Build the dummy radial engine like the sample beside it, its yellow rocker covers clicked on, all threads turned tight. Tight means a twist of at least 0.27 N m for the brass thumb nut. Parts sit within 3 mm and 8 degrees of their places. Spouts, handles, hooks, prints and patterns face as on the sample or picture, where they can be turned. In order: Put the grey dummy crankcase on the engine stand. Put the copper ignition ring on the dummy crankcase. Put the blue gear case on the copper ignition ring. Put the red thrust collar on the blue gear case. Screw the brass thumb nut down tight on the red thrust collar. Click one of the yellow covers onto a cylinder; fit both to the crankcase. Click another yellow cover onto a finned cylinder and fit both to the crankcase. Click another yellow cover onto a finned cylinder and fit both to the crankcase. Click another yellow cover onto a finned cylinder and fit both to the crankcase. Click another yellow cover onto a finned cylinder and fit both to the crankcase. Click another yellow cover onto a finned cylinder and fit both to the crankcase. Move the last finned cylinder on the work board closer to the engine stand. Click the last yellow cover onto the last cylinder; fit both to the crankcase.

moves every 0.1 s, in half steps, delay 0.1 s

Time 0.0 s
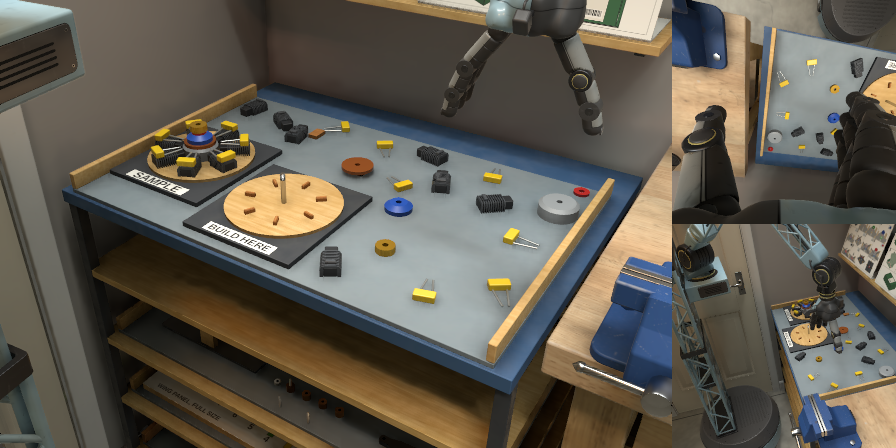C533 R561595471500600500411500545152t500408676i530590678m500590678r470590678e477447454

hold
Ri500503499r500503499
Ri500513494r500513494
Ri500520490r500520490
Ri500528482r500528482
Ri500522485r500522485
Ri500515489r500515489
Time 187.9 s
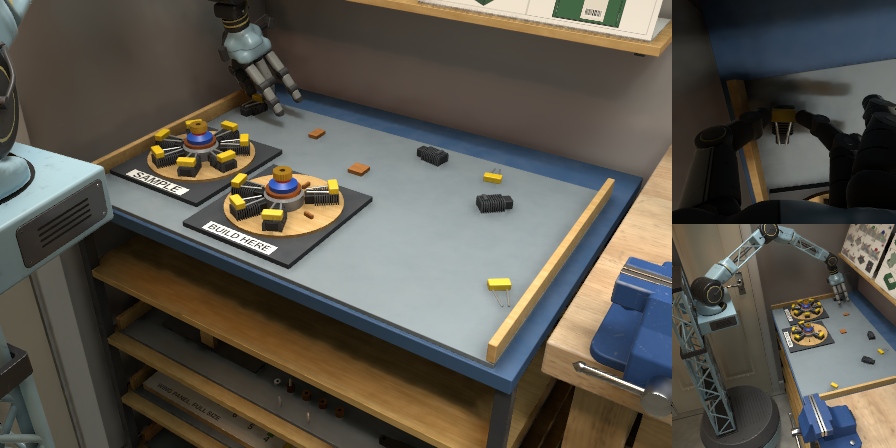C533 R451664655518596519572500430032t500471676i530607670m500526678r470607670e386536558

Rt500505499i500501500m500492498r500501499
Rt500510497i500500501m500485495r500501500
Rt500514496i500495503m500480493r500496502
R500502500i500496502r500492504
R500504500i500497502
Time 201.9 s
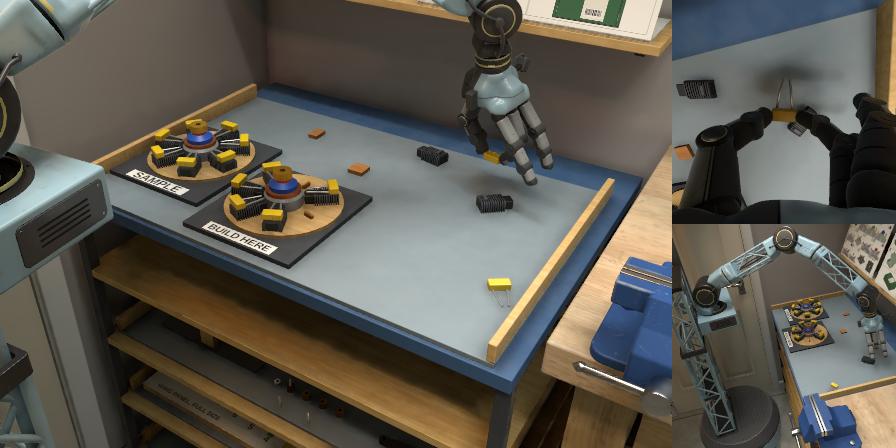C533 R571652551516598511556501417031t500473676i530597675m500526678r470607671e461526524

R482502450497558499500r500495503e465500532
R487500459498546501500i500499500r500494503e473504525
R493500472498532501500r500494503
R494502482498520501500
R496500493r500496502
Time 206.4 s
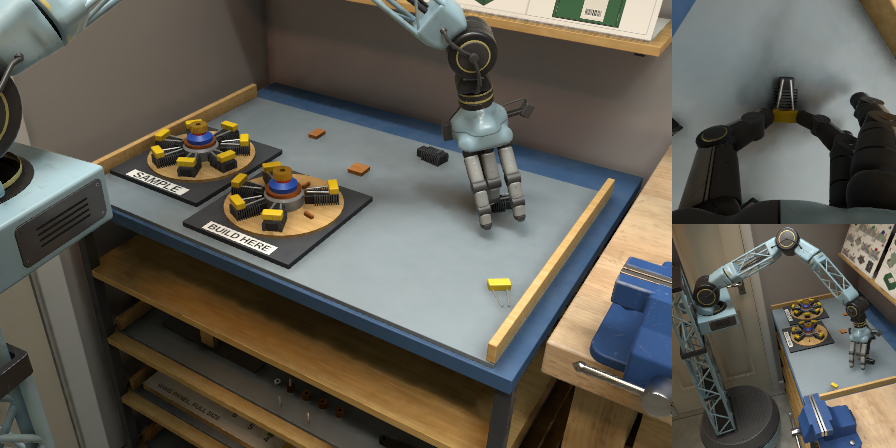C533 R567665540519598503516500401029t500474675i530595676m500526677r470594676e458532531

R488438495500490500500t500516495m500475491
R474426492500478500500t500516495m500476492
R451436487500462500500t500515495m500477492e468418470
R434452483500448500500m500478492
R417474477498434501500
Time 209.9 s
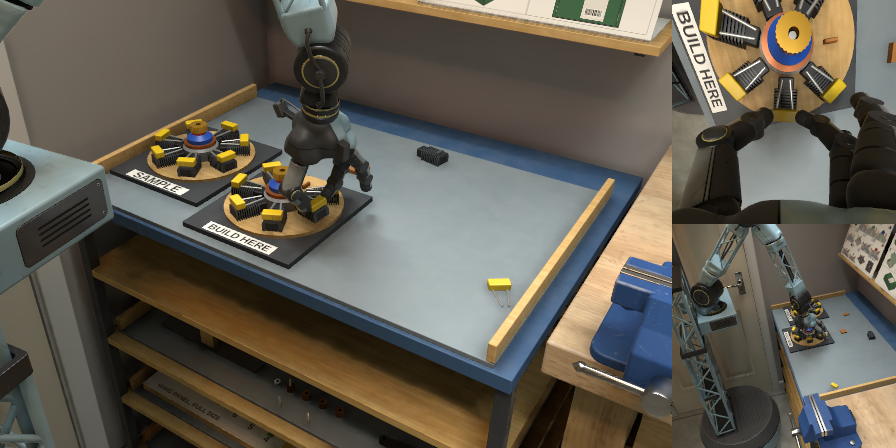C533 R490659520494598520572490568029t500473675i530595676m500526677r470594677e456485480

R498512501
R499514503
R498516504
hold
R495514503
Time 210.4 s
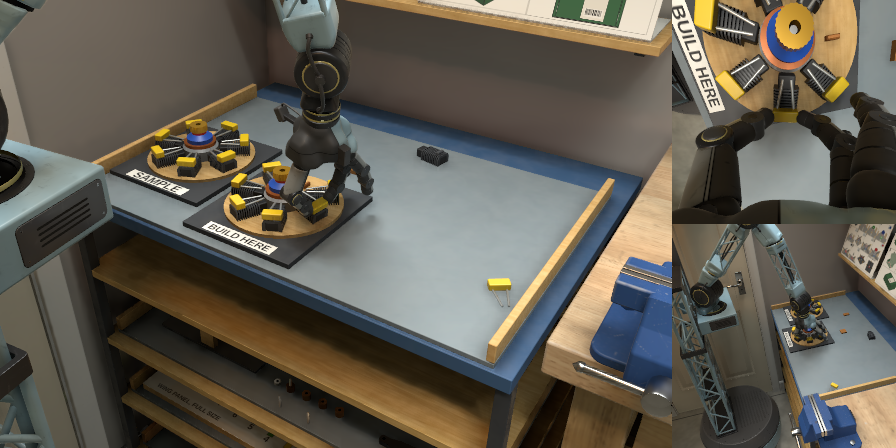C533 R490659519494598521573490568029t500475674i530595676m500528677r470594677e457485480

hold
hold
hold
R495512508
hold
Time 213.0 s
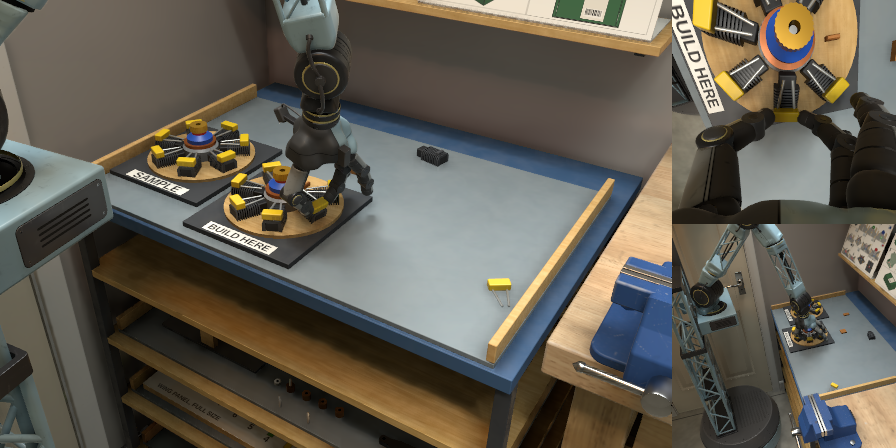C533 R490659520494598521572490568030t500475674i530595676m500528678r470594677e457485480

R498492501493500492500
R498490504488500488500
R496488505485502486500e441486558
R496488505482502485500e436488561
R498488504484502484500e434492562
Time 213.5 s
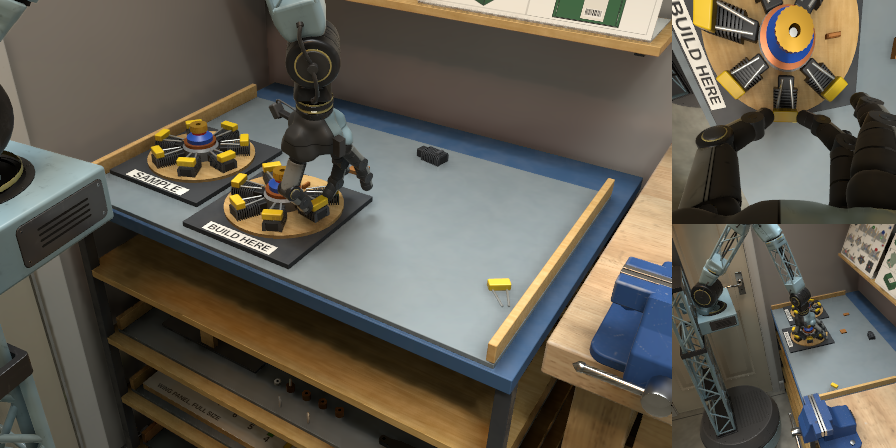C533 R490657520502599513572490568030t500474675i530595676m500527678r470594677e446482490

R498490504484502484500e433496563
R498490504484502484500
R498492504485500486500
R498494504485500486500e433508567
R499498503486500488500
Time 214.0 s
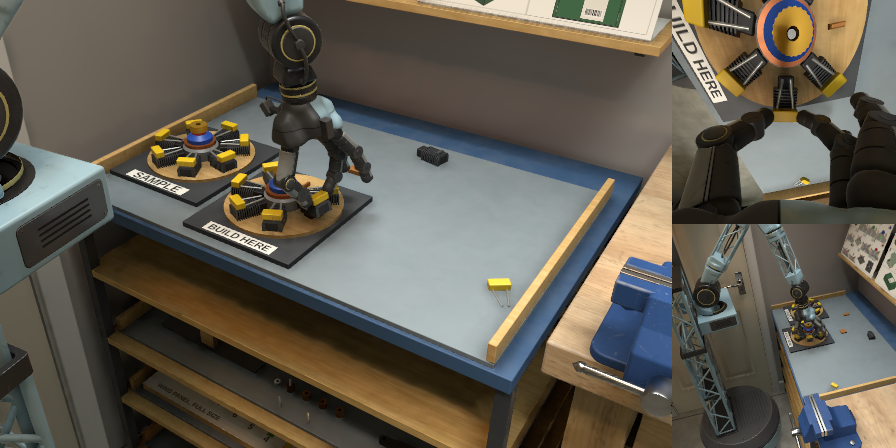C533 R489655521514599500572490569030t500474675i530595676m500527678r470594677e430483505

R499500503488502488500
R499500503492502491500
hold
R500500500496500498500
hold
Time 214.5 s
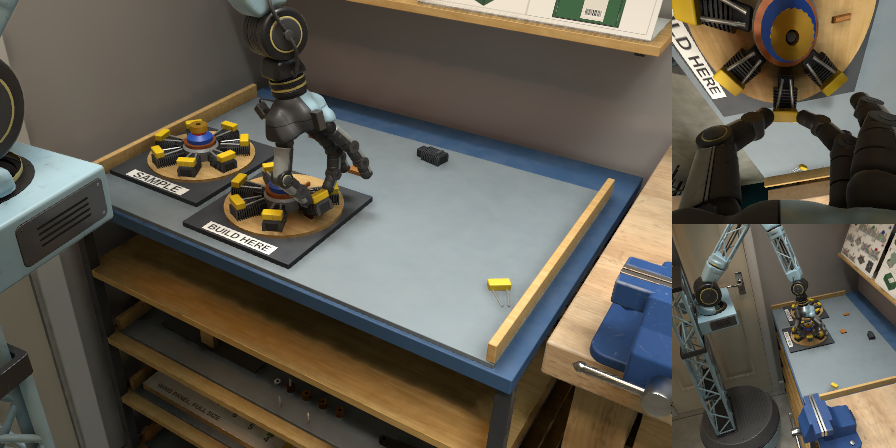C533 R489654521521597493572489569030t500474675i530595676m500527678r470594677e422485513

hold
hold
hold
hold
R500500500502500503500
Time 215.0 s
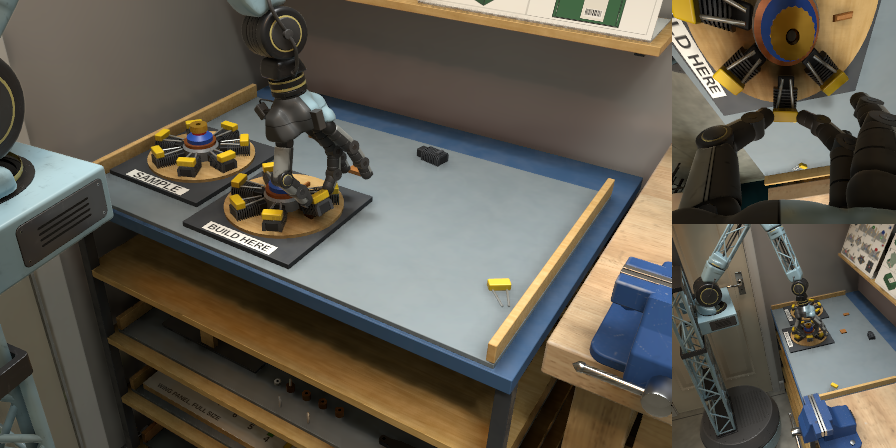C533 R489654521522597492572490569030t500474675i530595676m500527678r470594677e421485514

R502502499505500509500
R503504498509500515500
R502504496511500519500e565492445
R502504496513500522500e567496444
R502504499514500524500e568500446
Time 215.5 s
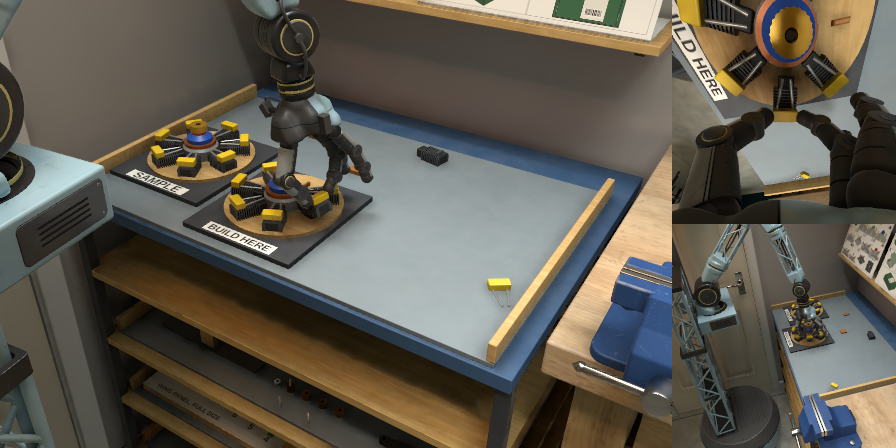C533 R490655521511599497573493568030t500474675i530595676m500527678r470594677e433484504

R504504500514500524500t500514496m500479493
R503504498512500521500
R502502499508500514500
R498502501505500509500
R498502501
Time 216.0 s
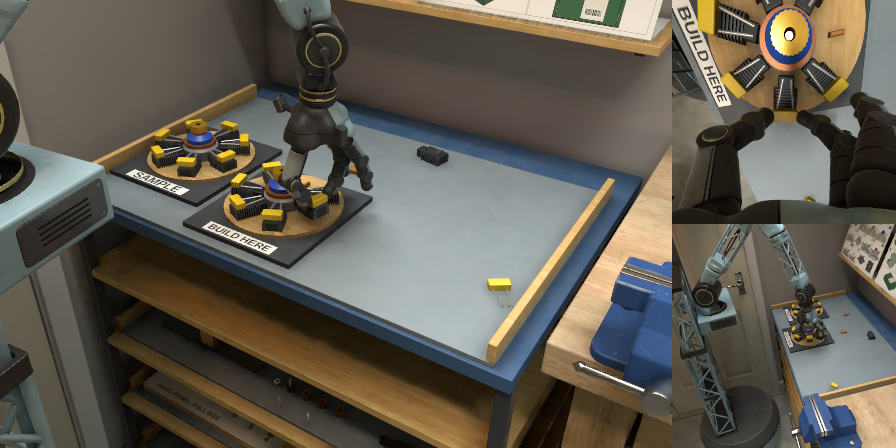C533 R490656521495600507573499568030t500474675i530595676m500527678r470594677e445484495

hold
hold
hold
hold
R501506497
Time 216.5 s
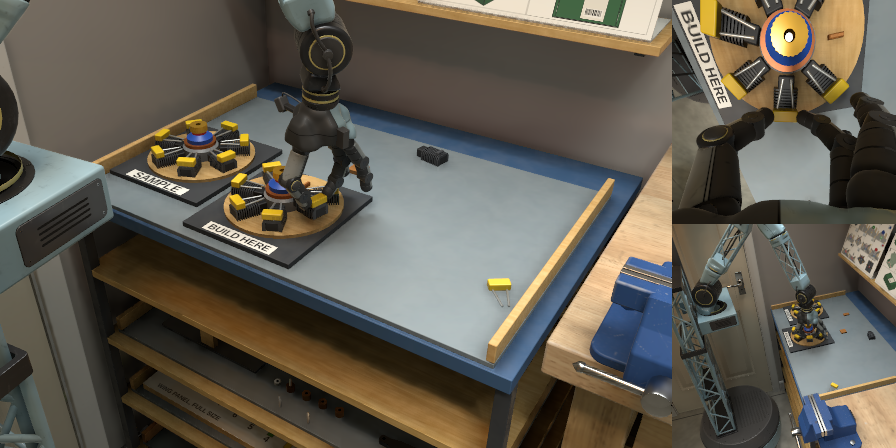C533 R490657521494600507573499568030t500474675i530595676m500527678r470594677e446485494

R501514497
R500516500
R501514502
R498510501
R500508500
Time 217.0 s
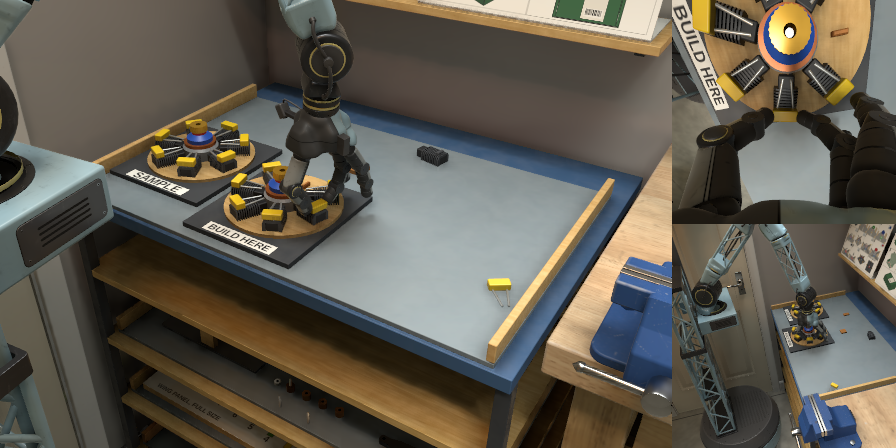C533 R490660521494600507573499568030t500474675i530595676m500527678r470594677e448487495

R500506500
R500506500
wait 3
Rt500507498m500489498
Rt500499500m500499500
R500502500m500501500
Rt500499500
Rm500501500
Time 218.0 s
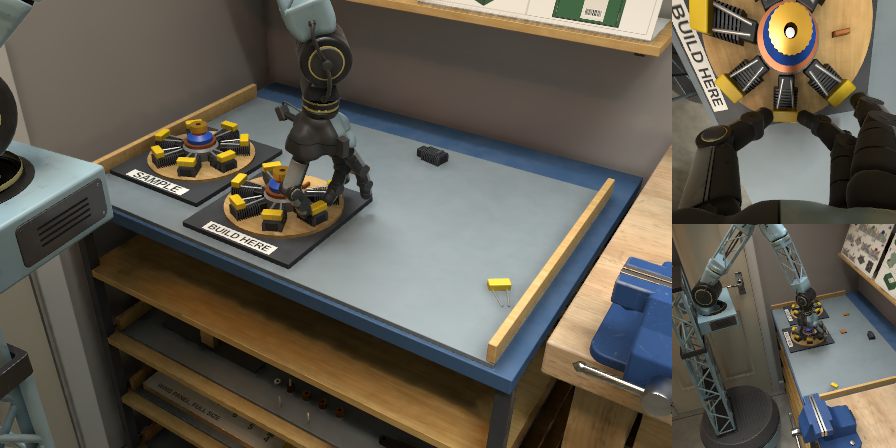C533 R490661521494600507573499568034t500472675i530595676m500529678r470594677e449487495

R502500499t500499500
R502492499t500496500m500504500
R500484500t500498500m500502500
R498476501t500494500i500505497m500504500r500506497
R498472501t500491500i500516491m500506500r500517491
R503474505500496500500t500488500i500520488m500509500r500523486
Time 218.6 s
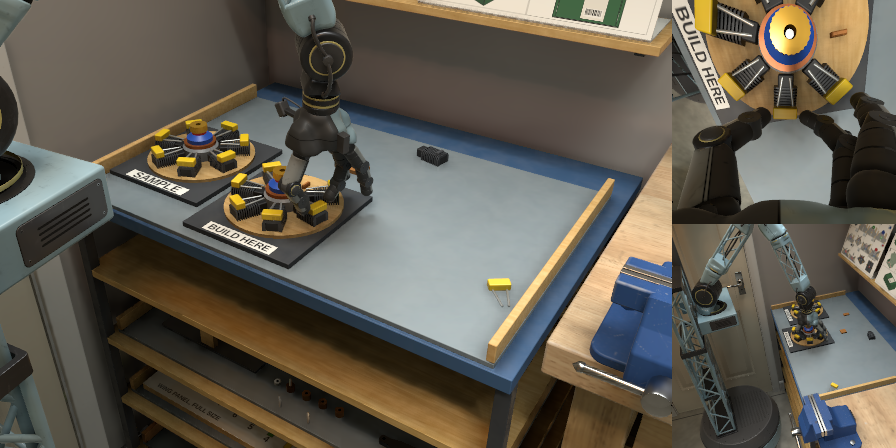C533 R490657521494600507573499568041t500468675i530597675m500533678r470597676e446484494

R511482510499492498500t500487500i500519488m500511500r500521486
R523492528496482498500t500488500i500515489m500511500r500515489
R536498546494470494500i500511492m500507500r500509493
R551500567493458492500r500505496e497530553
R564500581493448488500r500502498
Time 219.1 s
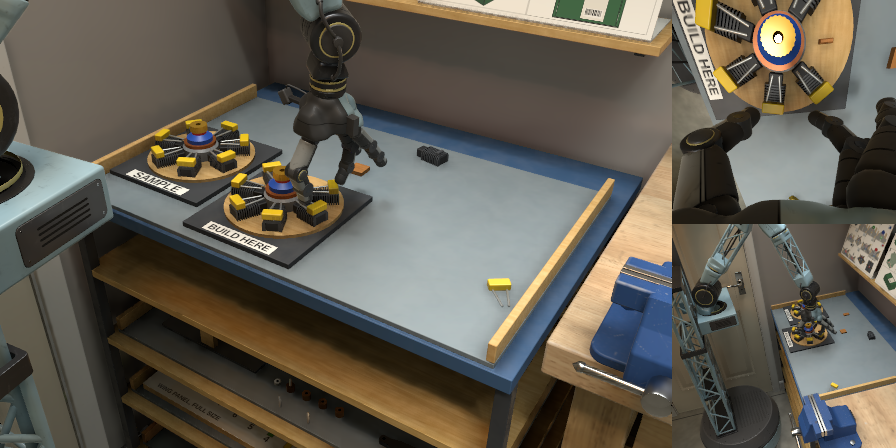C533 R495654527496600504561499579070t500453676i530623658m500546678r470623659e444487500

R571500588494444485500i500501499
R571502588494442485500
R569504589496442486500
R571506588498442485500
R572506587501442483500
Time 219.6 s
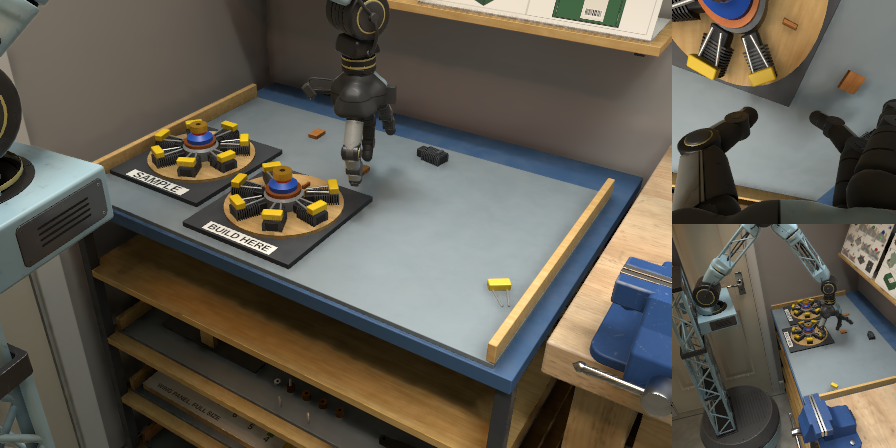C533 R514654550506600499515500599071t500452675i530625657m500546678r470624657e447497511

R571506588501442483500
R571508586504442484500
R571510588506442483500
R574508586509442483500
R570508584508442486500
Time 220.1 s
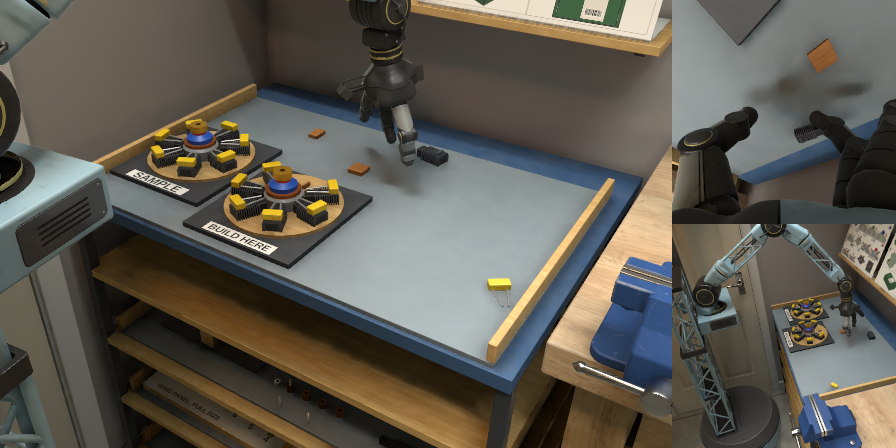C533 R532656572519598507463500593071t500452675i530625657m500546678r470624657e457509514

R565506575509448488500
R556506564510456489500
R541504546509470492500
R523502528506482494500
R510500513505490497500
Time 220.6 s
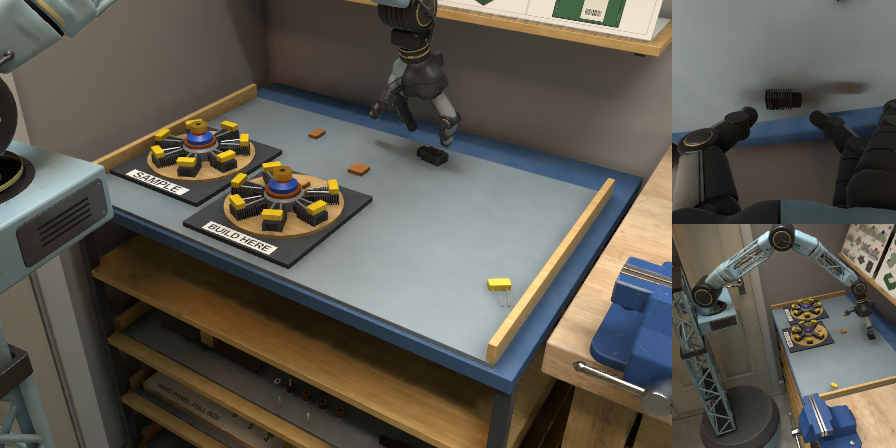C533 R547658589522596520431500573071t500452675i530625657m500546678r470624657e469519511

hold
hold
hold
hold
R502512499e496508509
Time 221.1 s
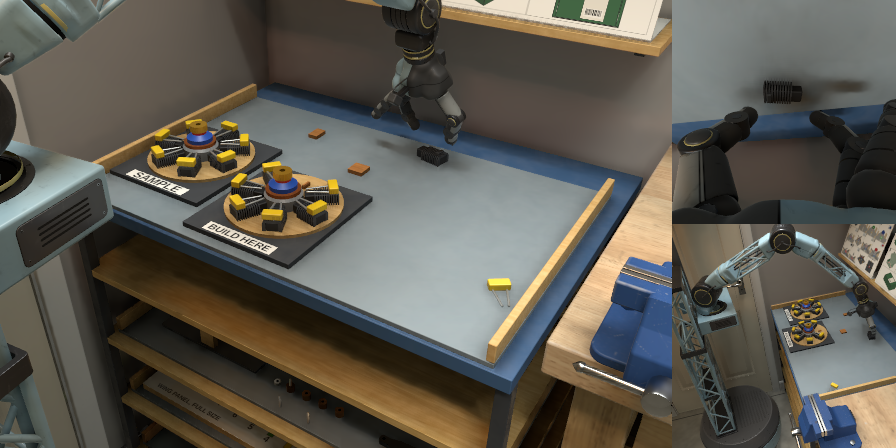C533 R547658590522595522429500571071t500452675i530625657m500546678r470624657e470519510

R503524498e500514512
R502536499e506522510
R502538499e510524508
R501538497e510524508
R500528500e507518508
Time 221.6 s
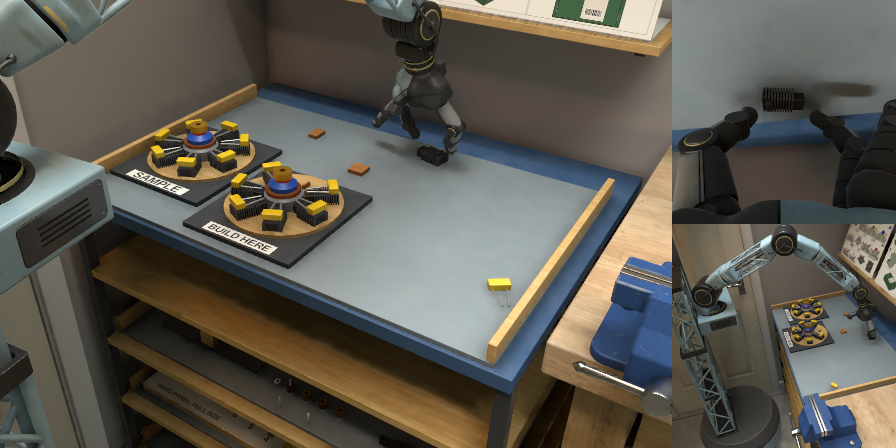C533 R548665589522595522429500571071t500452675i530625657m500546678r470624657e471524512

R500522500e506514506
R499516498e505512504
R500510500e503506501
hold
R500500500
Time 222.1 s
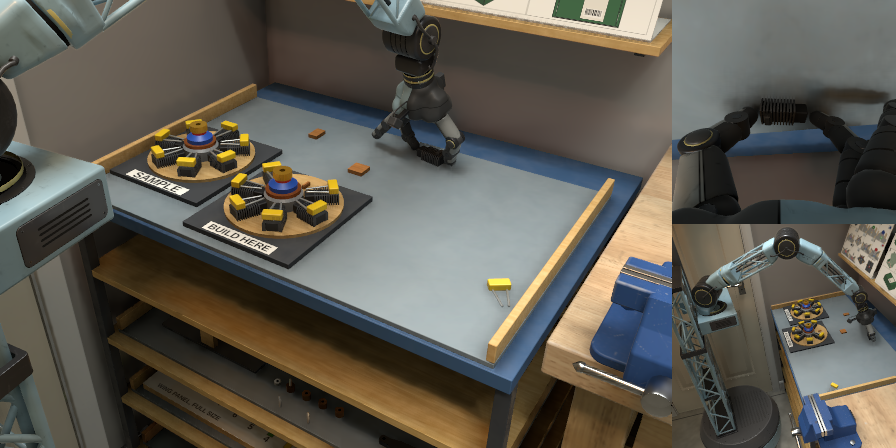C533 R548670590522595522429500571071t500452675i530625657m500546678r470624657e472527513

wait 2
Rt500503500m500496500
Rt500505500m500495500
Rm500495500
Rt500505500m500495500
Rt500505500m500495500
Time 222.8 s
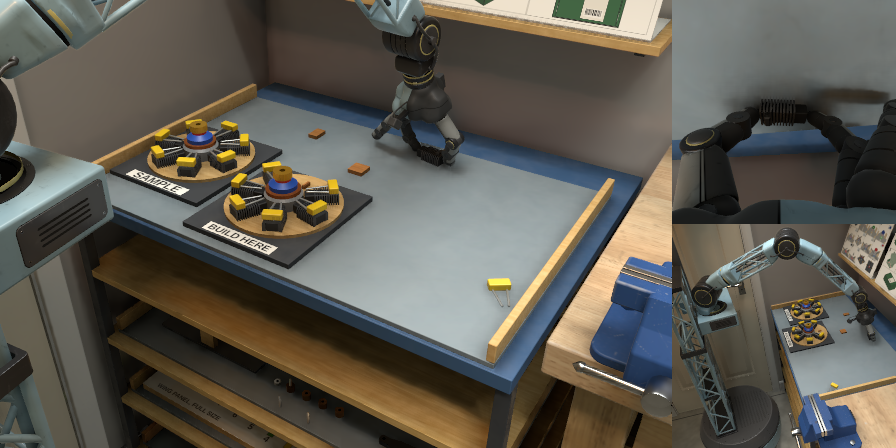C533 R548670590522595522429500571063t500456676i530625657m500542678r470624657e472527513

Rt500500501m500499500
Rt500503500i500498501m500494499r500499501
Rt500506499i500494505m500488498r500493506
Rt500510498i500493506m500484497
Rt500510498i500492506m500486497r500492506
R500496500t500512498i500492506m500485497r500492506
R500488500t500511498i500492506r500492506
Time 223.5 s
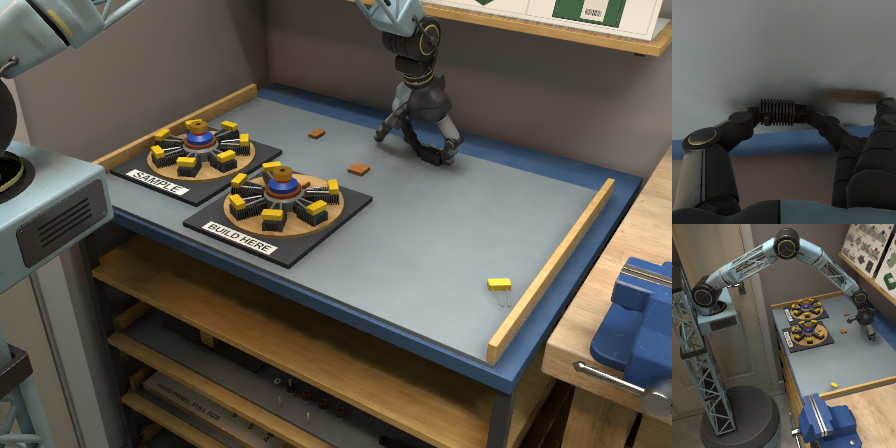C533 R548670590522595522429500571059t500457676i530616663m500539678r470616664e472527513

R500474500i500492505m500484497r500492505
R499458498i500492505r500492505
R499452491500496500500i500492505r500492505
R499454479500490500500i500492505r500492505
R502466457498478501500i500492505r500492505
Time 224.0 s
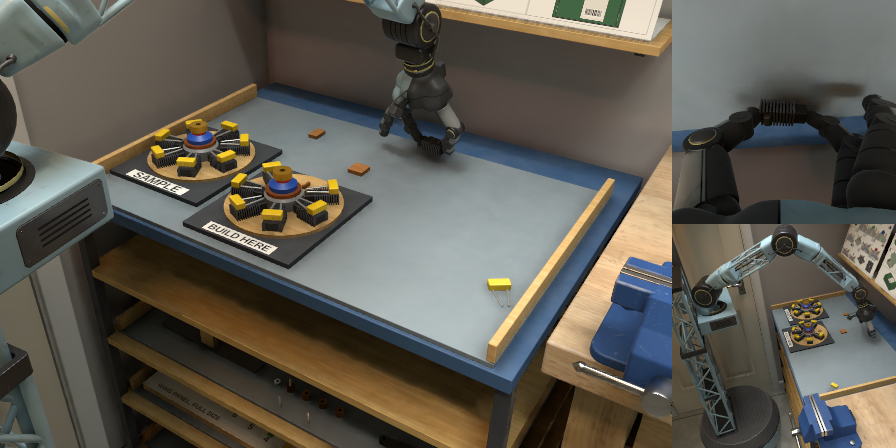C533 R548661589522595523428500569059t500458676i530605671m500539678r470605671e471520509

R501480432498466501500i500493504r500494503
R503490415500458500500e546474401
R503496410501456502500e549482394
R503498410501454502500r500498501e552492391
R503502407501454502500
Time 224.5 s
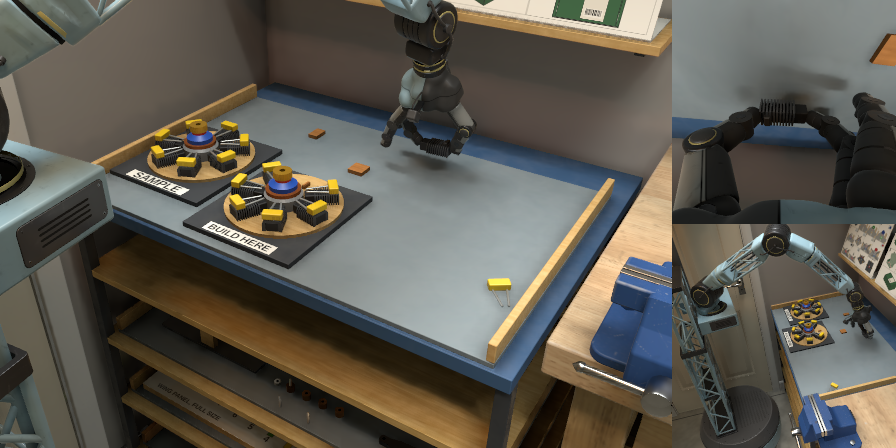C533 R548657570514595528410501543059t500458676i530597676m500539678r470597675e481514485

R505502406501452502500
R502500406501452502500
R502500406501452502500
R501504416500458500500
R504512435500466500500
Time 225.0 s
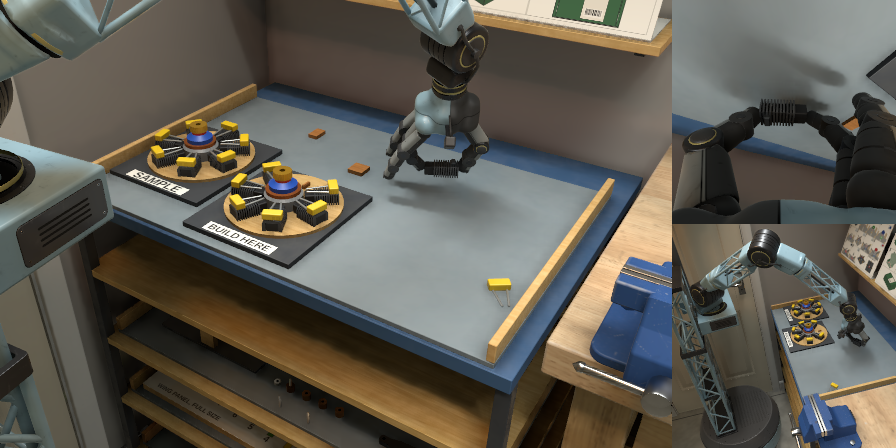C533 R548658546501595531400501502059t500458676i530597676m500539678r470596676e491516457

R501522462499480503500
R500530481499490503500
R501528495
R499522498
R500522500
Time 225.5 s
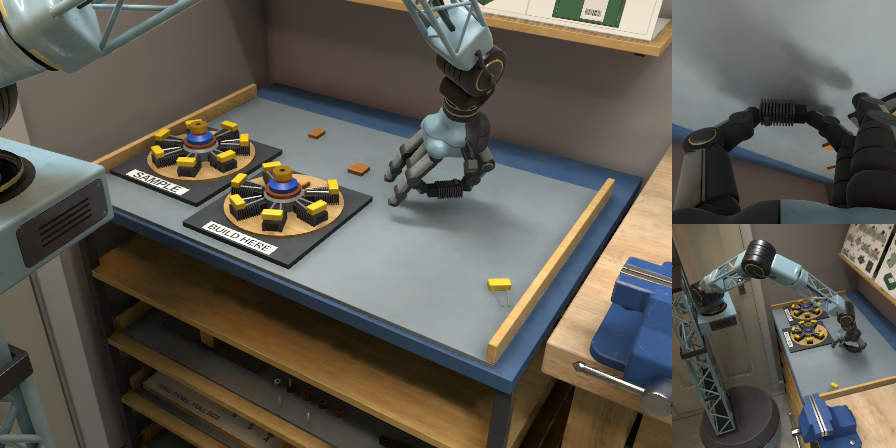C533 R548663539496595531401500488059t500458676i530597676m500539678r470596676e495521452

R500530500
R500530500
R500520500
R500508500
R498504501
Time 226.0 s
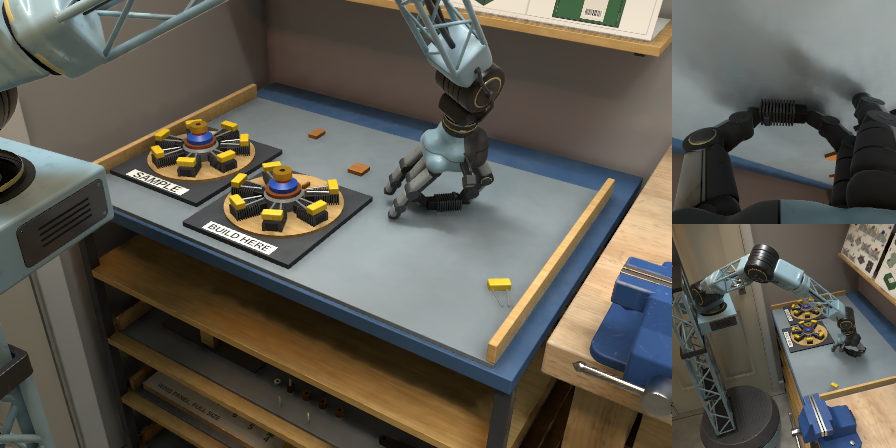C533 R548670539496595531401500489059t500458676i530597676m500539678r470596676e497525453

R498504501
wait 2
Rt500508499i500499500m500489498
R500500500t500502500i500499500m500497500
R500498500t500499500i500501500m500501500
Ri500501500
Rt500499500
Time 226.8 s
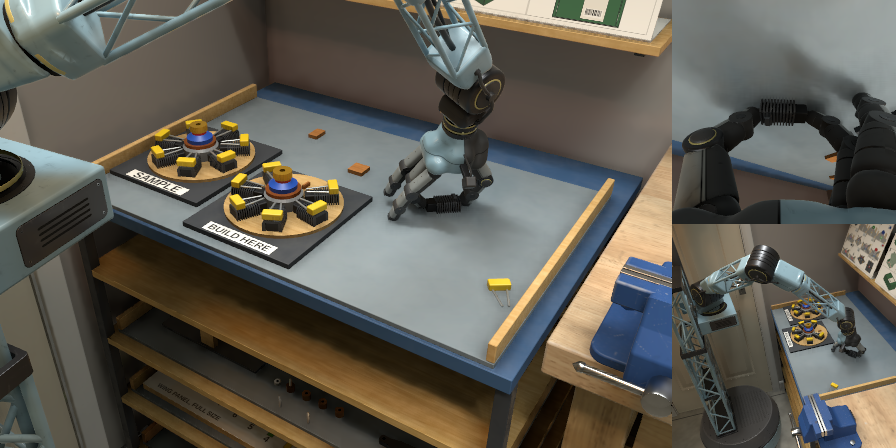C533 R548670539496595530401499489062t500456676i530598675m500541678r470596676e497525453

R500498500t500499500i500499500m500501500
R500490500t500496500m500503500
R500482500t500494500i500510494m500506500r500511494
R500470500t500495500i500517490r500517490
R499462498t500502500i500526482m500497500r500527481
R500460493t500508500m500492500
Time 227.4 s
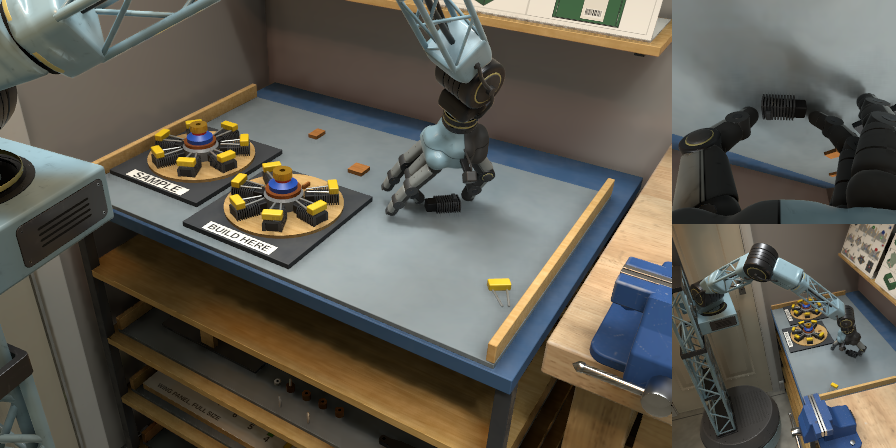C533 R548665539496595531401500489072t500451676i530609669m500546678r470608670e495521452

R504464484495502499500t500512500m500488500
R509478464490502499500t500507500m500494500r500505496
R512492446485502497500i500500501m500494499r500501500
R519498422478504499500t500501500i500501500m500498500r500501500
R524498407474504499500t500504500m500496500e482474520
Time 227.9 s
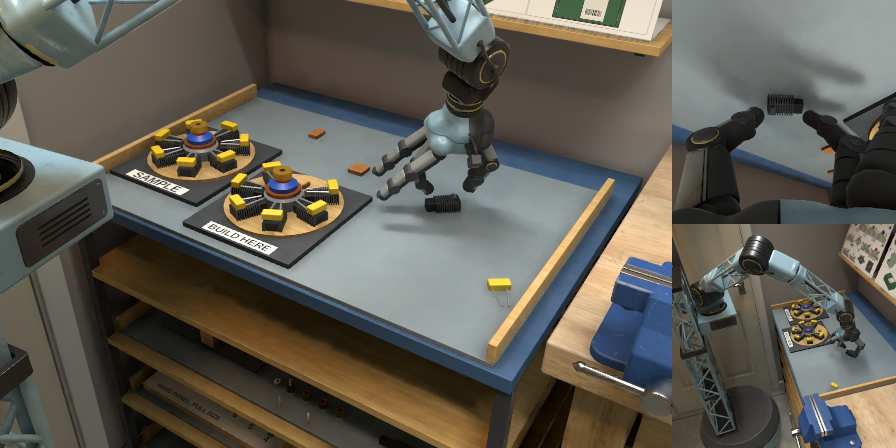C533 R550659530498597523400500490052t500461676i530625657m500535678r470625657e491515452

R525498401473504497500t500503499m500497499
R524500400470504497500t500507499i500497503m500491498r500497503
R526502399470506497500t500502500i500500499m500499500r500500499
R526500399471506498500t500502500i500499500m500497500r500500499
R526500399471506498500i500502498m500504501r500502498
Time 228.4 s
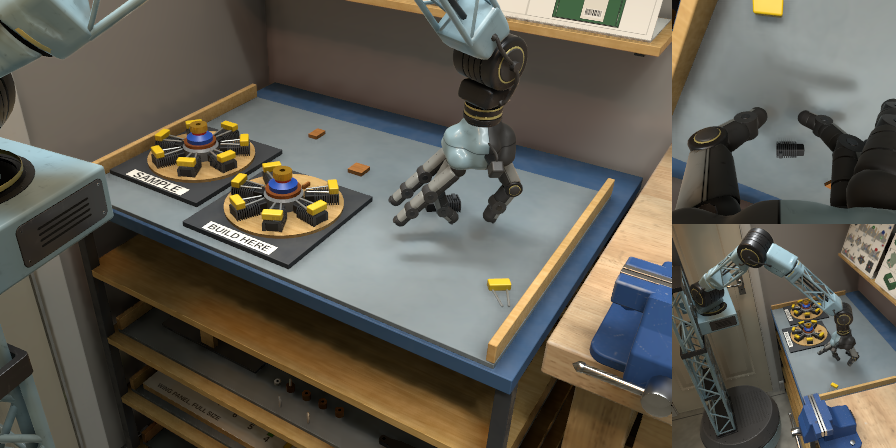C533 R557659504500600500400500495041t500465675i530622659m500530677r470623659e488510456

R525500401471506498500
R523500412474504499500
R518502429477502500500
R513502451483502499500
R508502470488502500500
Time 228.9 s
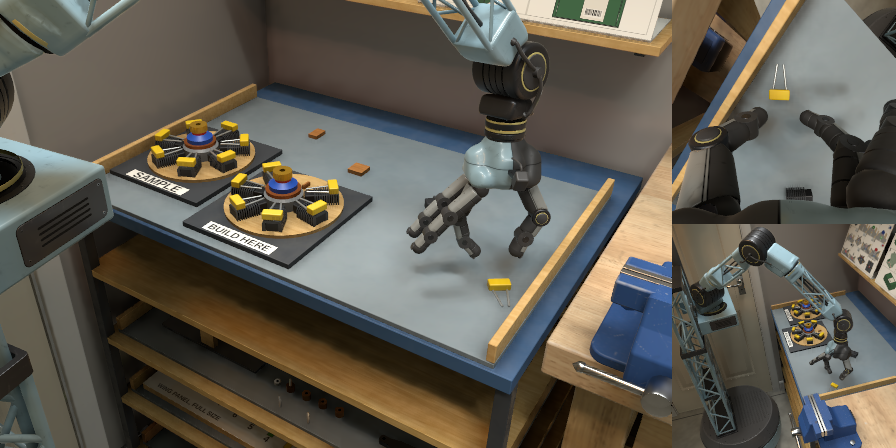C533 R562659481500598479400500498044t500465675i530625657m500533678r470625657e488511459

hold
hold
R500498500
hold
hold
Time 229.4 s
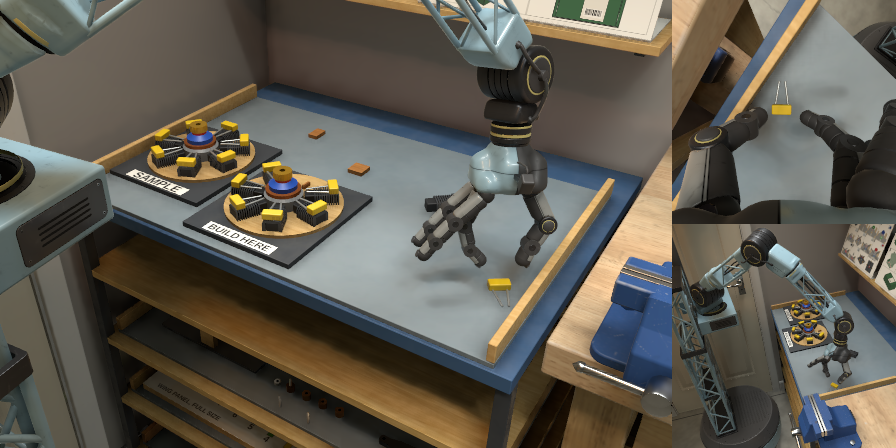C533 R563659479500597476400500499044t500465675i530625657m500533678r470625657e488511460

hold
R500518500
R501534502
R501544502500498500500
R502540503
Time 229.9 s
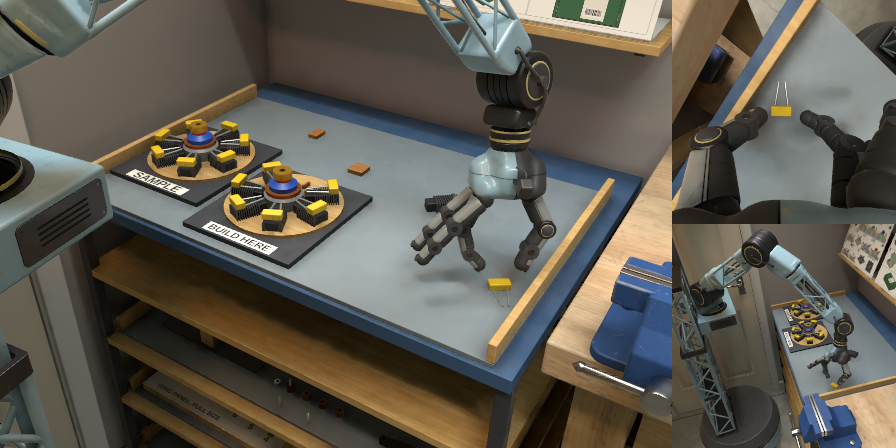C533 R563664479500597476400500499044t500465675i530625657m500533678r470625657e490515461

R501532502
R500520500
R500510500
R498504501
hold
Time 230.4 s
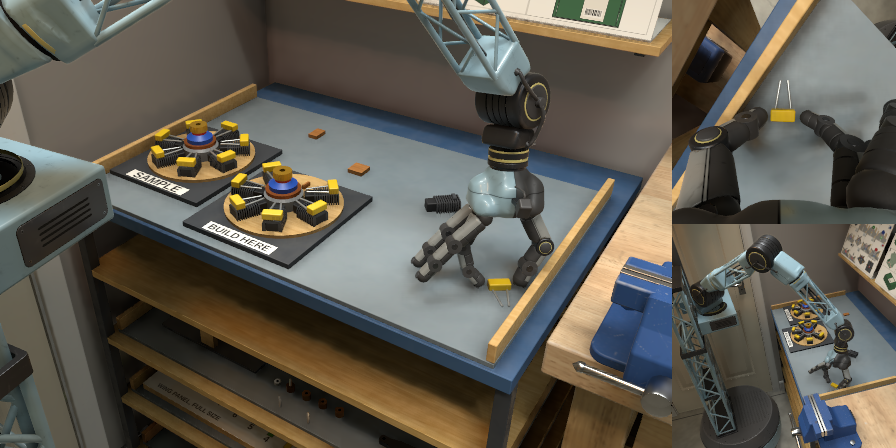C533 R563670479500597476400500498044t500465675i530625657m500533678r470625657e492518462

hold
R499500498
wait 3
Rt500503500m500497500
Rt500504500m500495500
Rt500504500
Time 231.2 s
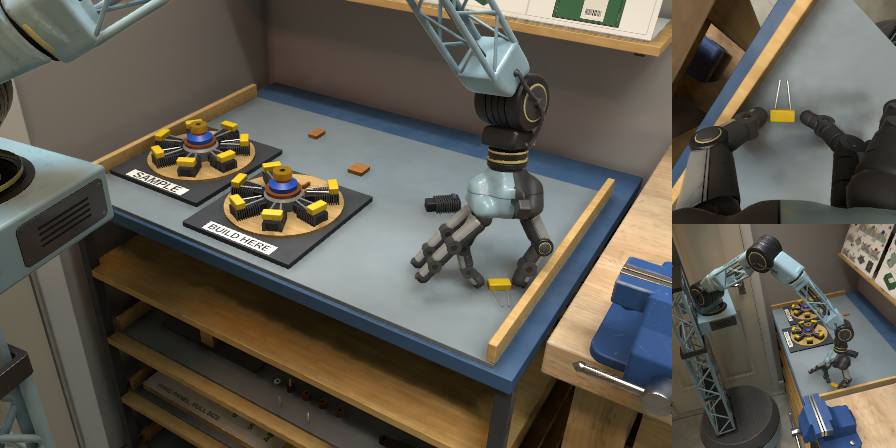C533 R563670479500597476400500498042t500466675i530625657m500532678r470625657e492518462

Rt500504500m500496500
Rt500504500m500496500
Rt500504500m500496500
Rt500499500m500500501
Rt500502500i500498502m500496499r500498502
Rt500505499i500493506m500491497r500493506
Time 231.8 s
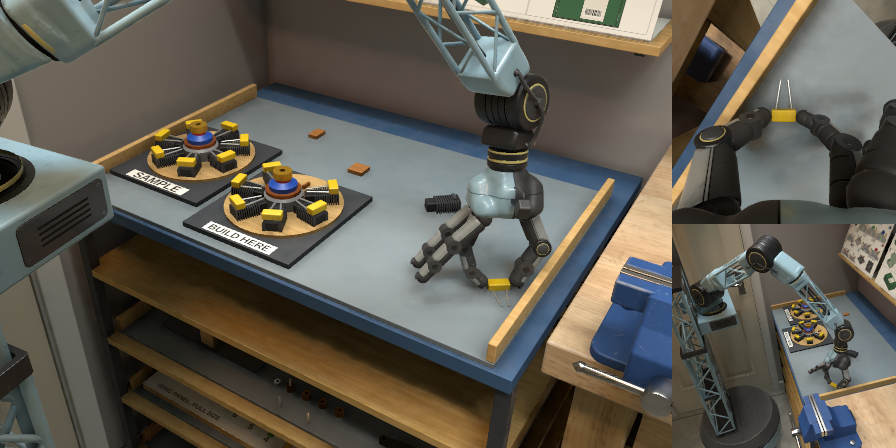C533 R563670479500597476400500498034t500470676i530625657m500527678r470625657e492518462

R500500500t500507498i500493506m500488496
R500496500t500507498i500492506r500492506
R500488500t500508498i500492506m500489497r500492506
R499472503i500492506r500492506
R499452503500502500500i500492505r500492505
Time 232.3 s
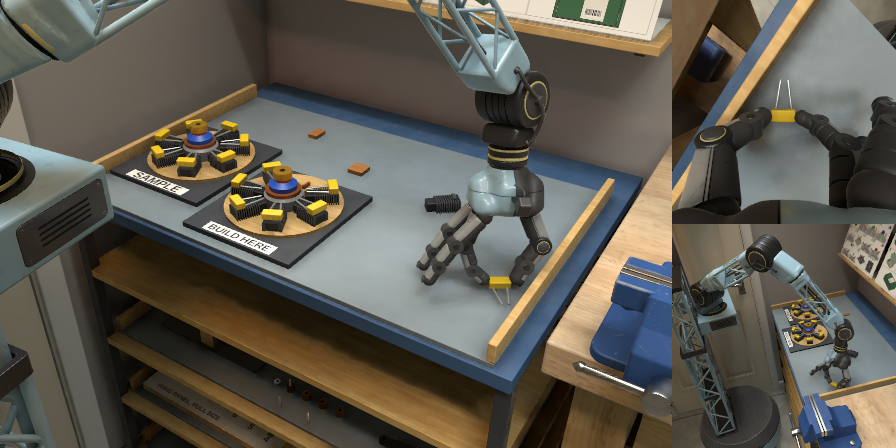C533 R563667479500597476400500498030t500471676i530613666m500525677r470613666e491517461

R497438515500510500500i500492505r500492505
R494432534500524500500i500492505r500492505
R491442559500540500500i500492505r500492505
R488458582498556501500i500492505r500492505
R485478597498568501500
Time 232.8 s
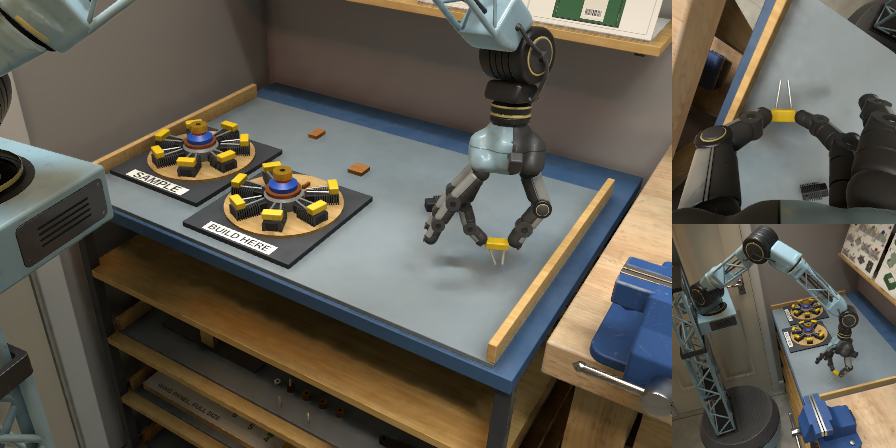C533 R561653490494597477403500525030t500471676i530601674m500525678r470601674e486511466

R484492607500574500500
R484498607500576500500
R482498608501576502500
R482500608501576502500
R482500608500576500500
